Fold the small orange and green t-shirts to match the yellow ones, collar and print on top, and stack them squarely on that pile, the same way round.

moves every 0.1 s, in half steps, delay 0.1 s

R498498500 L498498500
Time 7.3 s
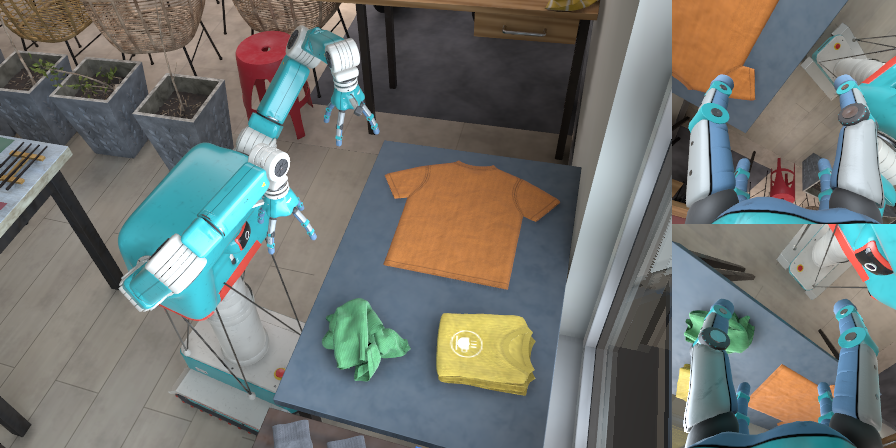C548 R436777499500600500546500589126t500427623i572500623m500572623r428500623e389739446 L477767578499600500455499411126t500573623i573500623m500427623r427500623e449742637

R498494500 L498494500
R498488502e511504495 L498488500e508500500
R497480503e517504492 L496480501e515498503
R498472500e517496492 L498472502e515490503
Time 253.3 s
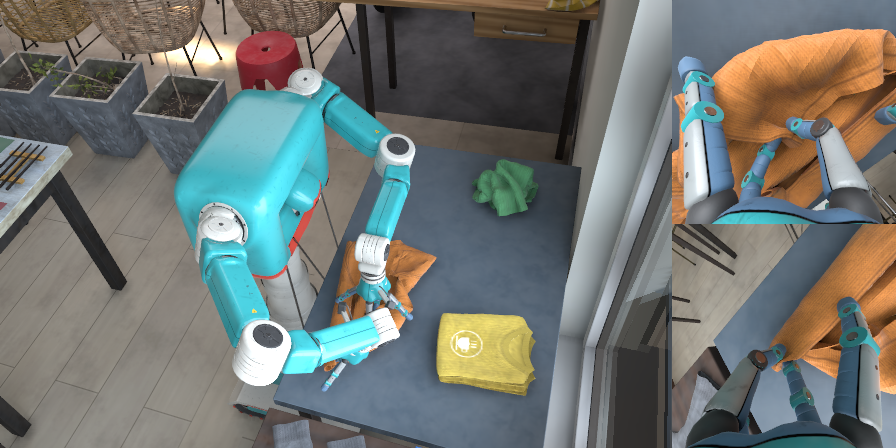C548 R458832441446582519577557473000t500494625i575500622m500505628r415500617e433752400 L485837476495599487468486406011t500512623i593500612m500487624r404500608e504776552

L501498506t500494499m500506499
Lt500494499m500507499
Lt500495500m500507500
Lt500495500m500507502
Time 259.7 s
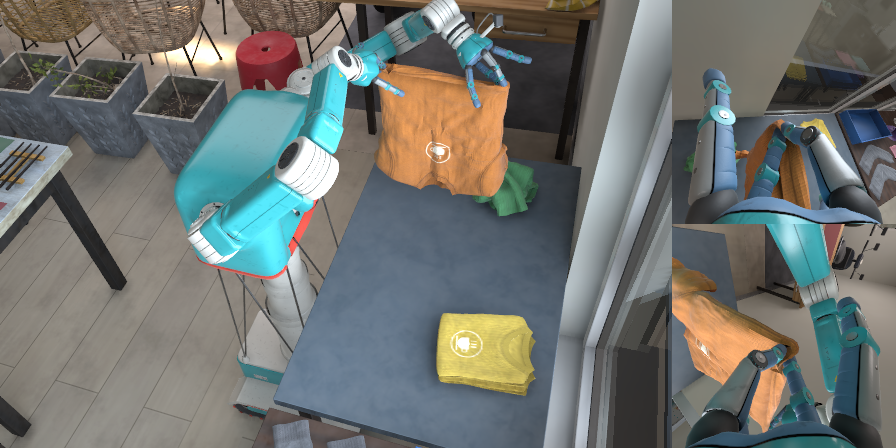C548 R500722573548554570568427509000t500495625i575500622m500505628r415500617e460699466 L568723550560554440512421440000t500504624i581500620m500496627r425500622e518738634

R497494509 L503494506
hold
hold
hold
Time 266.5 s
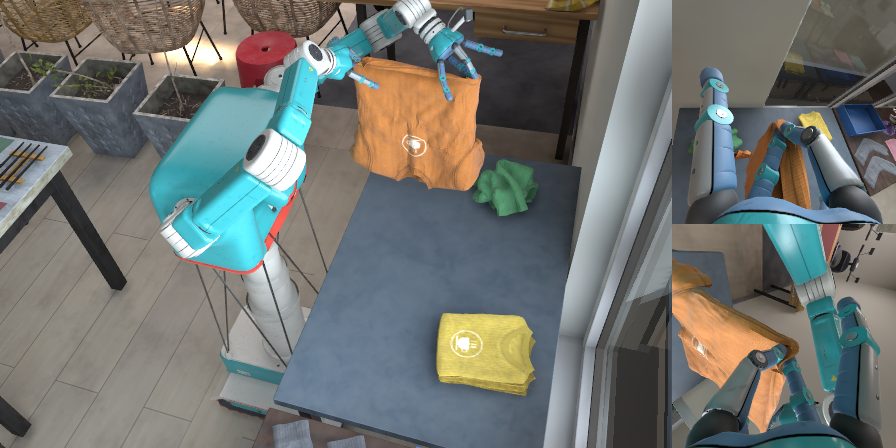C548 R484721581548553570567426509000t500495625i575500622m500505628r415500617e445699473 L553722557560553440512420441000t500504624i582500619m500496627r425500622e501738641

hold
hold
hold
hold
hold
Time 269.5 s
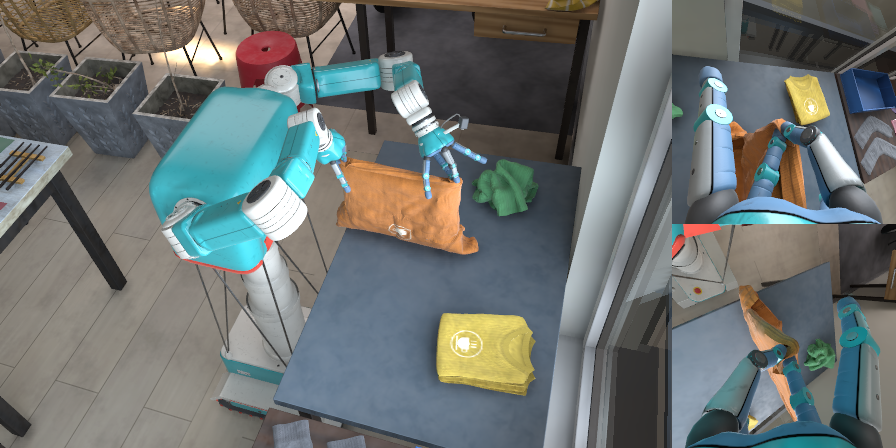C548 R470767541525588541596471503000t500495625i575500622m500506628r415500617e445708450 L539767517543570443525430433000t500504624i583500619m500496627r425500622e510754615

R483542456488510516500 L483542454501502506500
R483542456488510516500 L483540456501502506500
R483542454488510516500 L483542454499502506500
R481542456490510516500 L483542454499502506500
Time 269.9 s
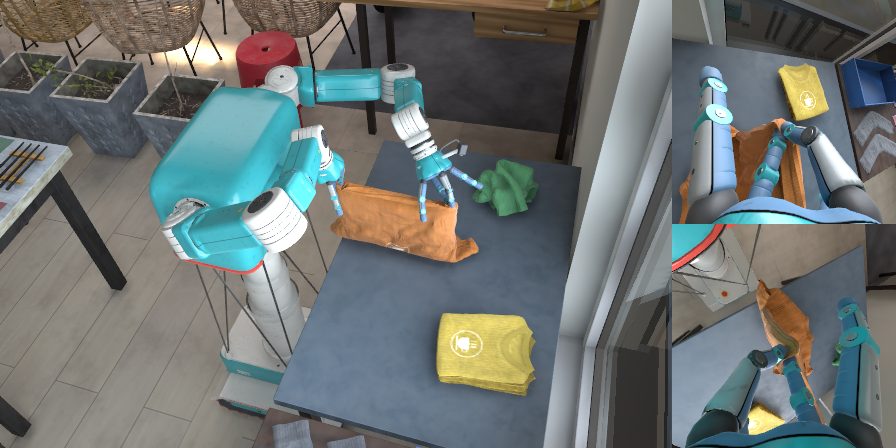C548 R466777531517593532598483497000t500495625i575500622m500506628r415500617e444711445 L535777507539572443528432432000t500504624i583500619m500496627r425500622e510759607

R481544456490510516500e497512482 L483542456501502508500
R483542456490510514500 L483542454499502506500
R483542456490510512500 L483544454496502503500
R483544456491510509500 L483546456494502501500
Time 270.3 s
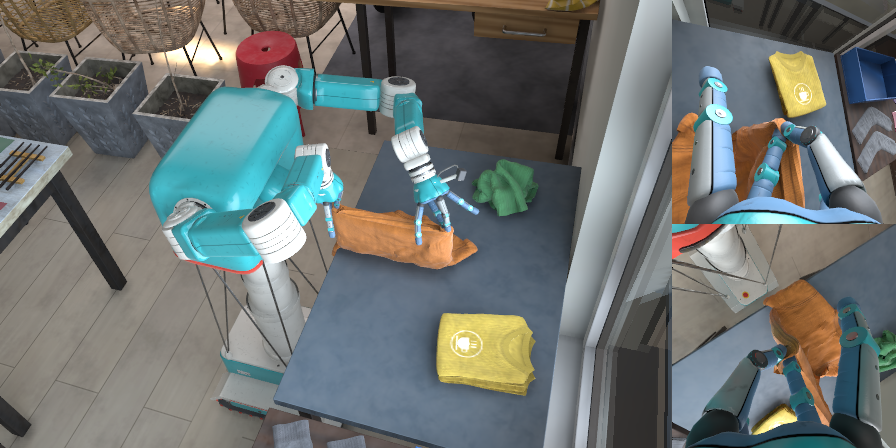C548 R462787521509597524599493491000t500495625i575500622m500506628r415500617e444714441 L532787497534574442530433432000t500504624i583500619m500496627r425500622e509764598

R483544456493508507500 L483544456494500501500
R483544456493508505500 L481546454494500501500
R483542456493508505500 L481546454492502499500
R483542456491510507500 L483546456492502499500
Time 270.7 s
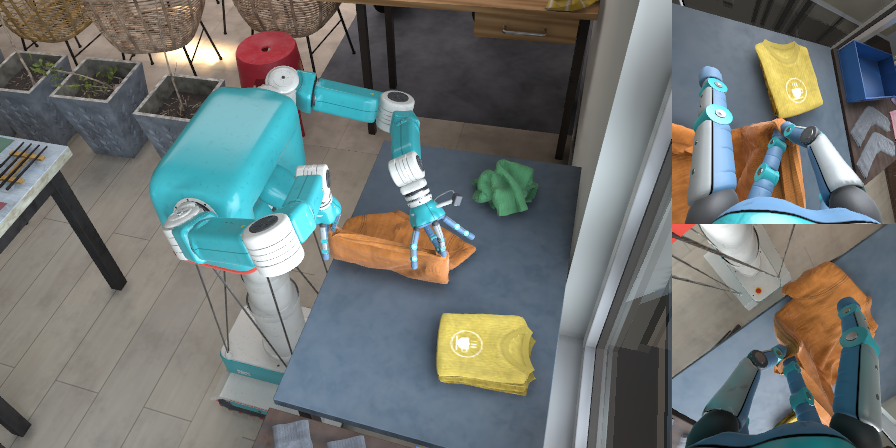C548 R459797511505598518599497485000t500495625i575500622m500506628r415500617e443718436 L528797487533572438530430435000t500504624i583500619m500496627r425500622e507770591

R483544456491510507500 L483544456492500501500
R483544454493508507500 L483546454494500501500
R483544454493508507500e493516481 L483544454494502501500
R481544456493508505500e493516483 L483542454492502499500
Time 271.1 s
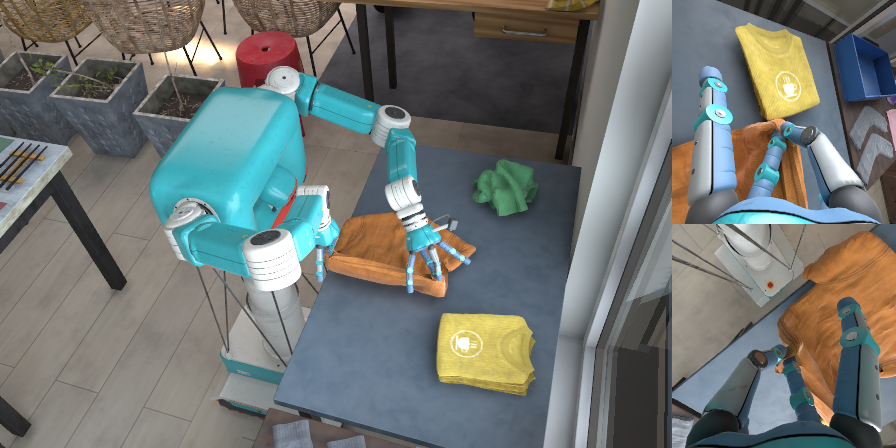C548 R456807501501599512598502479000t500495625i575500622m500506628r415500617e442723431 L525808477532569435530427438000t500504624i583500619m500496627r425500622e503777584

R483542456491510506500 L483540456492502499500
R483542456491510507500 L483538456494502501500
R483542456493508507500 L483532456494502499500
R483542456495506505500 L483530458493502497500
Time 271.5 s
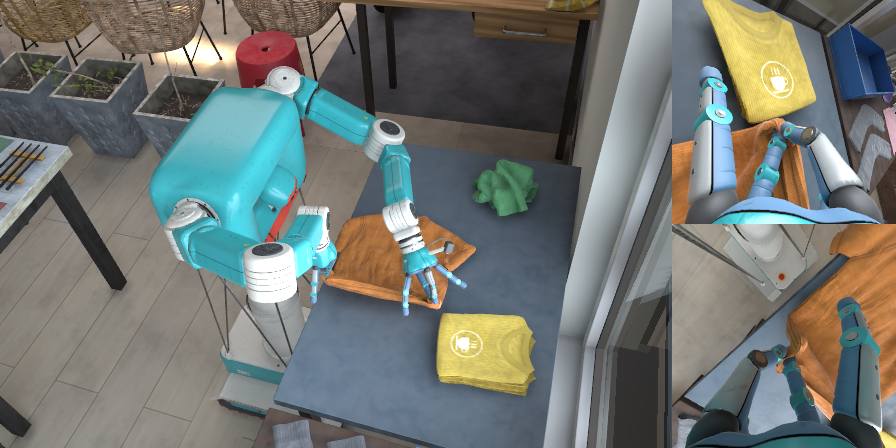C548 R452817491497600506596505472000t500495625i575500622m500506628r415500617e440727427 L521817467531565431529424441000t500504624i583500619m500496627r425500622e498783576

R483538458497504505500 L484526460493504497500
R484536462499502504500 L486522464495504497500
R487532468499502504500 L487520468495504495500
R489528469 L487516470495504495500
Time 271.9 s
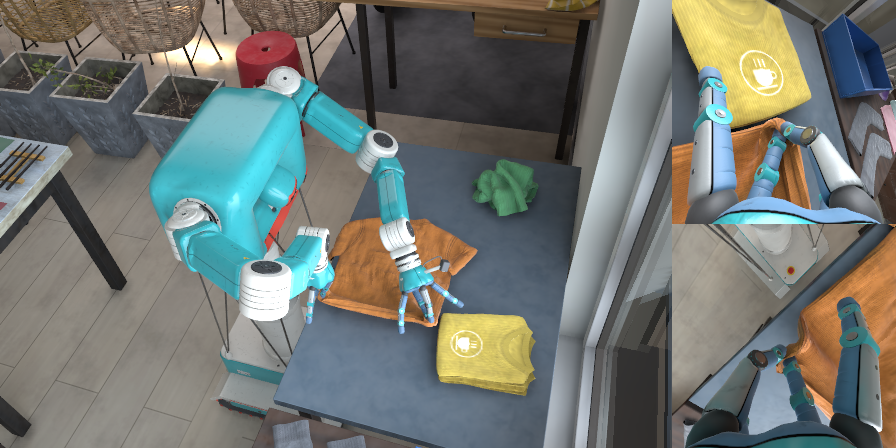C548 R449825482493600505595508469000t500495625i575500622m500506628r415500617e437733422 L518823458530562427525421444000t500504624i583500619m500496627r425500622e492786569

R490524473498502502500 L490514473495504497500
R488522476498502502500 L490510477495504497500
R491518479498502502500 L493508481
R491516483 L493506483498502498500
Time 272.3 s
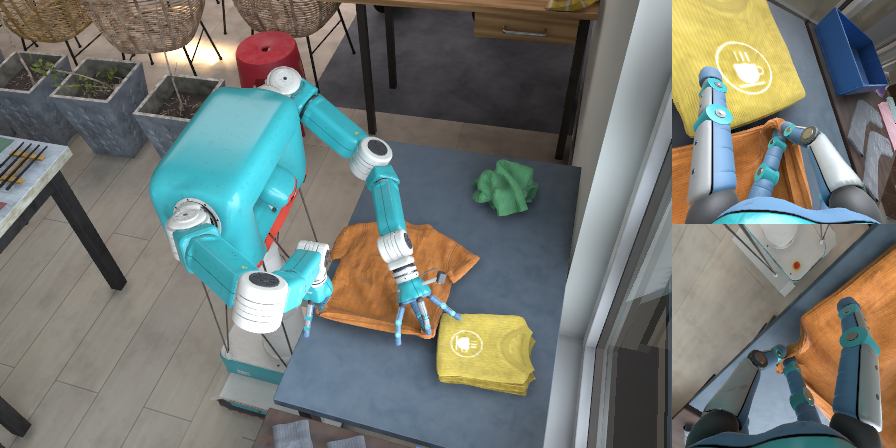C548 R447831477492600504594509468000t500495625i575500622m500506628r415500617e434737418 L516827453530558424522419446000t500504624i583500619m500496627r425500622e488787564

R494512487500502502500 L494502487
R494508491 L494502491
L497500494498500498500
R498500498
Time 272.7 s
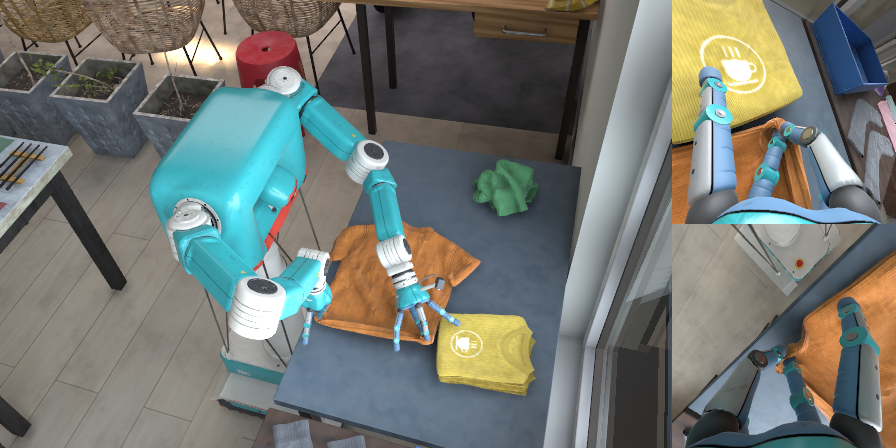C548 R446834474491599504594510467000t500495625i575500622m500506628r415500617e432739416 L515828450529558424521418446000t500503624i583500619m500496627r425500622e485787561

R498498500 L500498500500500500500
hold
hold
hold
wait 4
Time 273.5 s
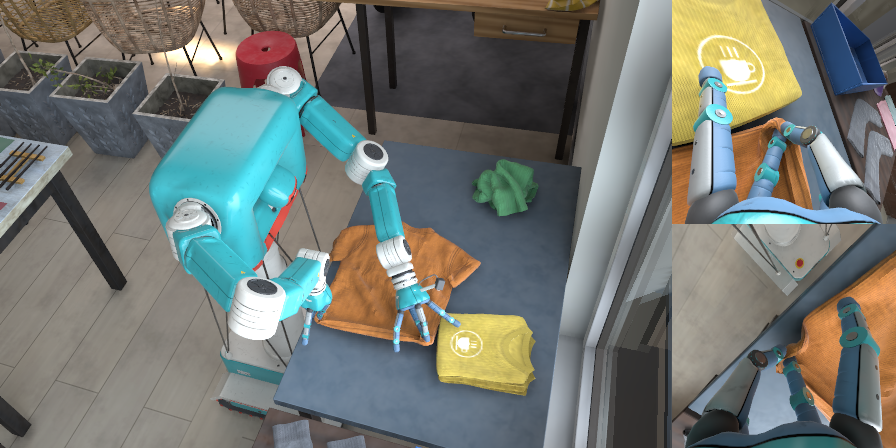C548 R446834474491600504594510467000t500495625i575500622m500506628r415500617e432739416 L515828450529557423520418446000t500504624i583500619m500496627r425500622e485787561

hold
hold
hold
L498496500
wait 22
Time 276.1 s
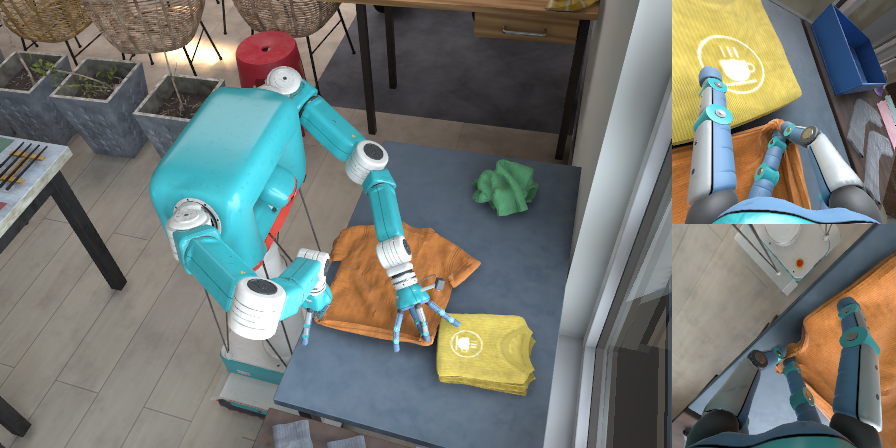C548 R446834474491599504594510467000t500495625i575500622m500506628r415500617e432739416 L515828450529557423520418446000t500504624i583500619m500496627r425500622e485787561

hold
hold
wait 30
R498498498 L496498499t500470474i503500498m500547454r499500499
R495500497e500498502 L494500499t500485487i507500495m500530475r491500495
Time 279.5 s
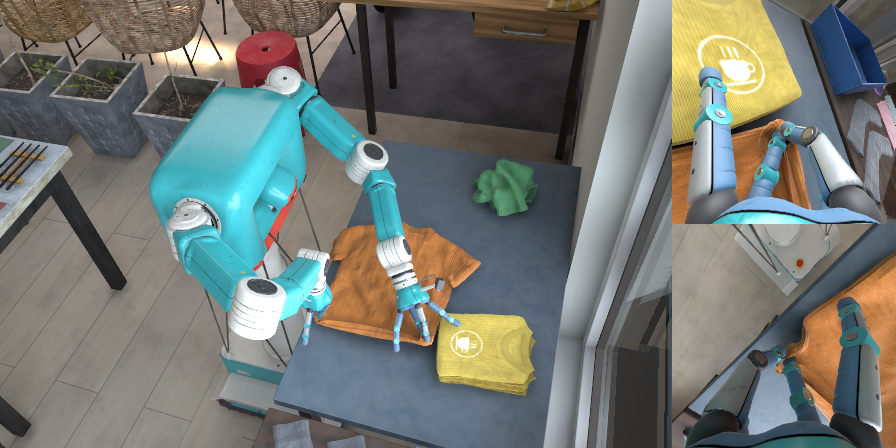C548 R446834474491599504594510467000t500495625i575500622m500506628r415500617e432739416 L515828450529557423520418446000t500504624i583500619m500496627r425500622e485787561

R495502495e500496502 L491502497t500509499i512500491m500506491r484500490
R497502494e498500498 L491502495t500517500i510500492m500481497r485500491
R497502492 L489502496t500519500m500478496r489500492
R494504491 L489500496t500514500i504500496m500477497r492500494
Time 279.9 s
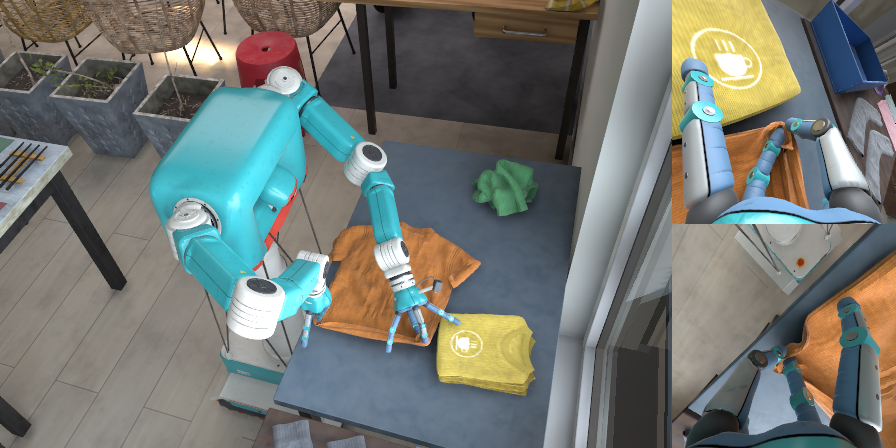C548 R445835472491599504594510467000t500495625i575500622m500506628r415500617e432738416 L514829449529557423520418446010t500515623i592500612m500491623r410500614e484787560

R497504492 L487502496t500505500i503500497m500490499
R497502492498500502500 L487502496t500499500m500498501
R497500492 L489502496m500502502
R497500494500500500500 L491500497e501492496
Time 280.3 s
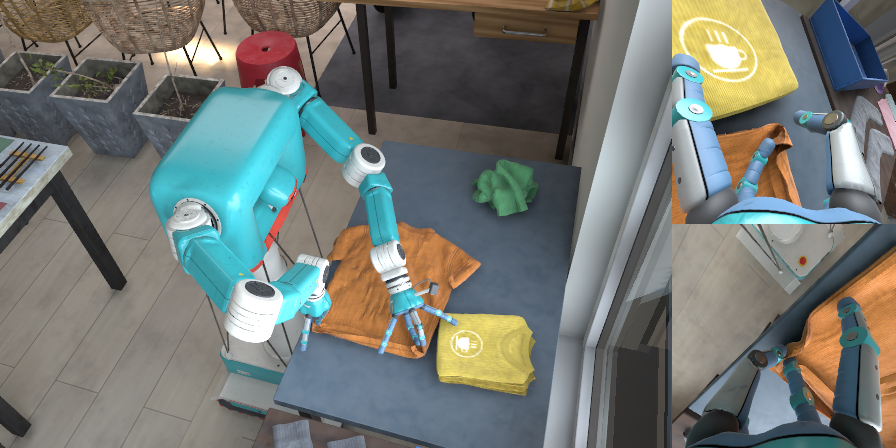C548 R445836471489599503594511467000t500495625i575500622m500506628r415500617e431739415 L512830448529557423520418446033t500523623i596500609m500476622r404500609e483788559

hold
hold
hold
hold
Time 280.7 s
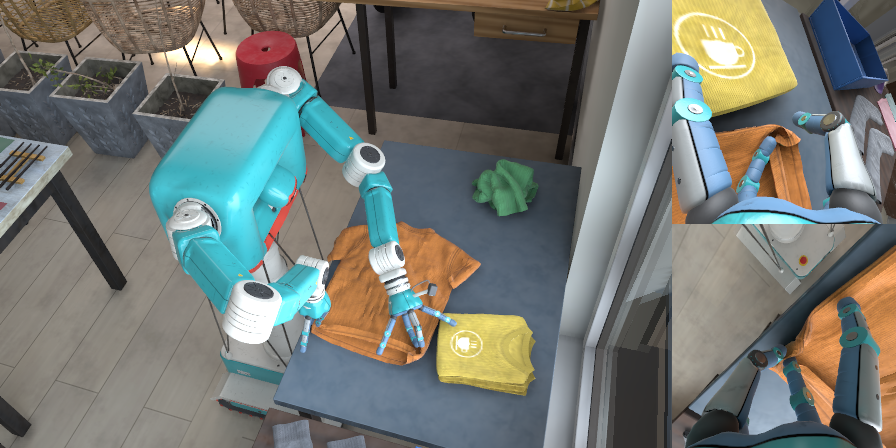C548 R445836470490599503594511467000t500495625i575500622m500506628r415500617e430739414 L511830448529557423520418447030t500522623i596500608m500478623r404500609e483787559

hold
hold
hold
hold
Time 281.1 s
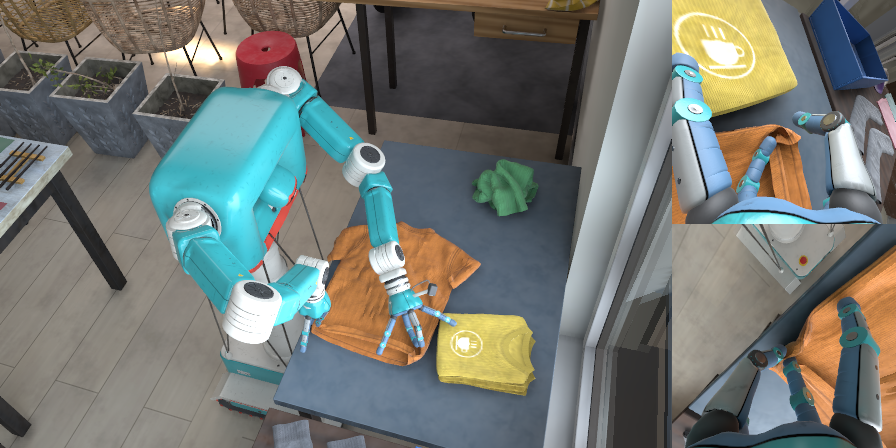C548 R445836470490599503594511467000t500495625i575500622m500506628r415500617e430739414 L511830448529557423520418447030t500522623i596500608m500478623r404500609e483787559

L496498501
hold
hold
hold
L499490506502500502500t500503500m500497500
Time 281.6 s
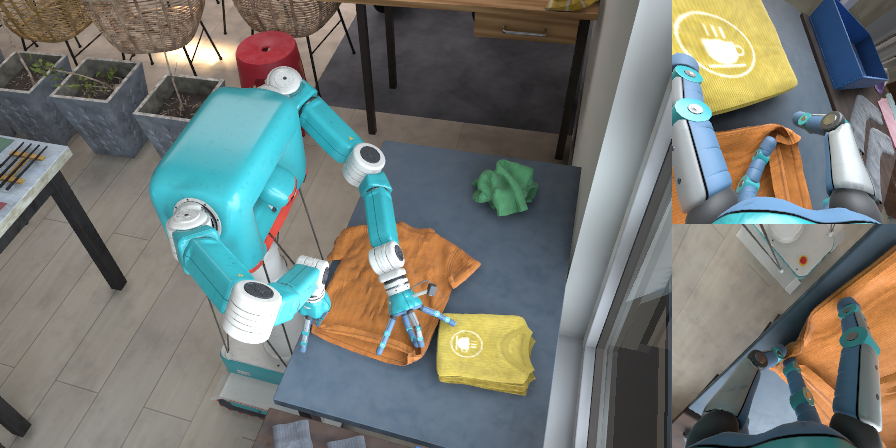C548 R445836470490599503594511467000t500495625i575500622m500506628r415500617e430739415 L511830448529557423520418446030t500522623i596500608m500478623r404500609e483787559

R496498501t500528477i504500498m500455460r498500499 L500482514505496503500
R494498503t500509490i512500494m500476481r495500496 L502474524507492507500m500498500
R494498503t500491498i516500490m500502494r491500492 L503468530509490509500
R494498503t500487499m500515497r491500493 L504464538512490510500
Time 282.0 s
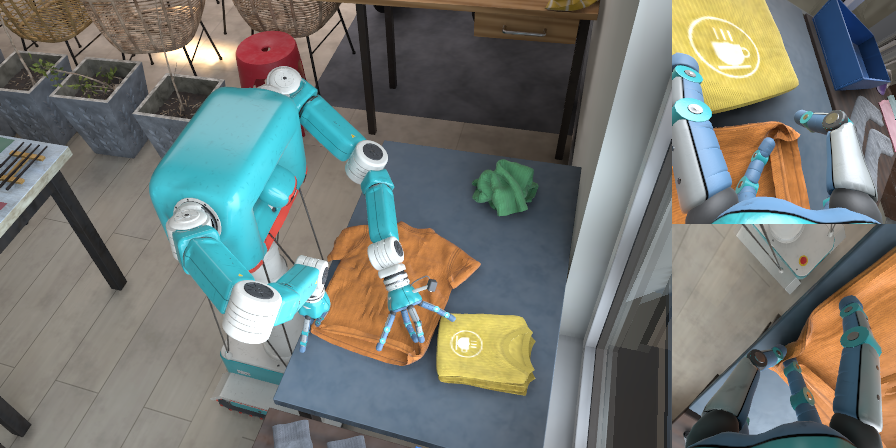C548 R444836470490599503594511467000t500494624i579500620m500506628r414500617e430739414 L511827451530560426524420445035t500524623i596500608m500476623r404500609e485786561

R494498501t500486501i507500495m500515495 L505464544514488512500
R494498501500498500500t500492500i505500496r494500495 L510472549514484514500
R496496501t500498500m500505500 L514484550514482514500
R498492502t500501500m500501501r498500498 L519492554514480512500
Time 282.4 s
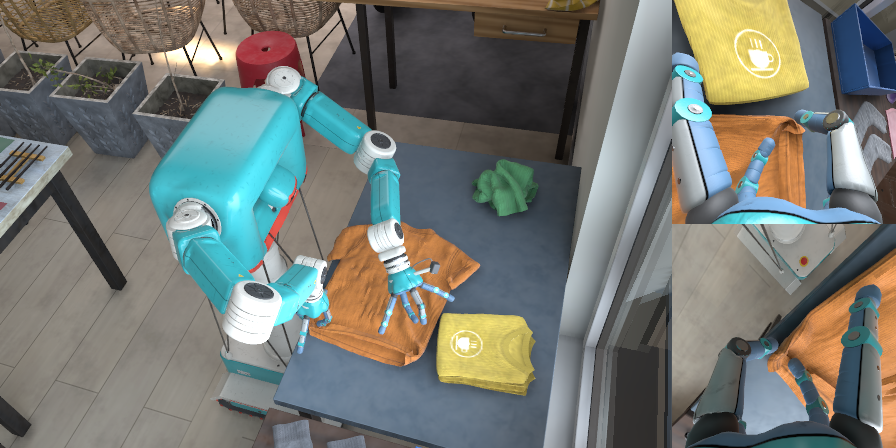C548 R443836470490599503594511467023t500481623i590500614m500517622r406500610e430739414 L512821460531569435537428441036t500525623i596500608m500476623r404500609e491783566

R500488502500500498500i503500497 L521496555514478512500
R500484502i503500497 L524498559514478512500
R502482502r498500498 L524498561514478512500
R504480501i503500498 L524496561514478512500
